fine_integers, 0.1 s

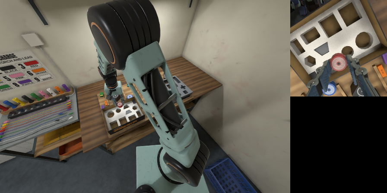R 409 288 147, -1 -1 -100, -13 99 -1, 38. Base. Camera -5 130 723, 62 -4 -78, -7 -100 0
40860,28778,14742,2091,-31283,160,3802,0,0,0

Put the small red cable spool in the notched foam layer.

40837,31286,12042,3183,-31207,28,3063,0,-1,0
